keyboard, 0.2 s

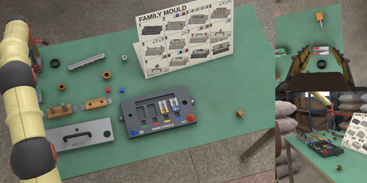R -438 1399 765, 0 100 0, -11 0 99, 77. Base. Camera 1433, 1 91 41, 100 -1 0

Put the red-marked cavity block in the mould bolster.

> x32
